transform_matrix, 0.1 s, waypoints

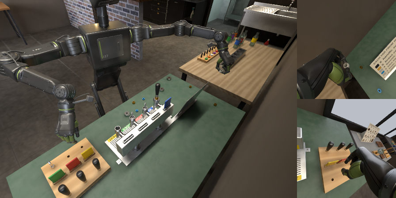R 515 -365 975, 1 1 -100, 88 -48 0, 8, tips 15 30 124, 15 63 125, 6 44 74, -10 40 66, -21 39 60. L 559 562 1061, 1 -1 -100, -100 6 -1, 6, tips 18 -32 106, 18 -61 108, 6 -45 62, -10 -42 56, -22 -42 51. Base. Camera 1001 -297 1590, -60 40 -69, 53 85 3
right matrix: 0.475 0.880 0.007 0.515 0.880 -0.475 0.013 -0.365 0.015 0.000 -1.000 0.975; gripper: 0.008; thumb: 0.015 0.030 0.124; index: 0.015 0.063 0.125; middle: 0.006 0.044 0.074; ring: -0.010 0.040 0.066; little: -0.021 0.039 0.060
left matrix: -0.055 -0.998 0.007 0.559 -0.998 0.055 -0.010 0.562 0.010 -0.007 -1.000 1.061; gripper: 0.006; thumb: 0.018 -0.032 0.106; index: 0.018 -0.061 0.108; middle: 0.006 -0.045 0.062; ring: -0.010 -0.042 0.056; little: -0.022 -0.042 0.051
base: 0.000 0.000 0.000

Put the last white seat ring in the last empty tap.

right matrix: 0.483 0.876 0.005 0.514 0.876 -0.483 0.010 -0.394 0.011 -0.001 -1.000 0.968; gripper: 0.009; thumb: 0.015 0.029 0.125; index: 0.015 0.065 0.125
left matrix: -0.080 -0.997 0.003 0.565 -0.997 0.080 -0.007 0.539 0.007 -0.004 -1.000 1.078; gripper: 0.000; thumb: 0.018 -0.036 0.104; index: 0.020 -0.054 0.105; middle: 0.006 -0.045 0.063; ring: -0.011 -0.042 0.056; little: -0.021 -0.041 0.051
base: 0.000 0.000 0.001
